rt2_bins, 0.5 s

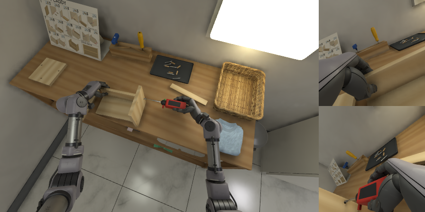R 534 -87 859, 19 97 -15, 96 -22 -17, 34, tips 2 20 123, 22 66 124, 5 72 125, -13 76 121, -32 64 109. L 617 299 836, 25 -33 -91, -93 19 -33, 9, tips 13 -38 123, 22 -63 126, 5 -62 127, -12 -63 123, -30 -55 109. Base. Head 0 66. Camera 219 0 1528, 41 0 -91, 0 -100 0

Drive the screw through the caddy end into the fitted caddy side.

0 125 116 128 128 128 128 203 128 128 128 128 128 128 128 128 128 128 128 128 128 128 128 128 128 128 128 128 128 255 128 128 128 128 128 128 128 128 128 128 128 128 128 128 128 128 128 128 128 128
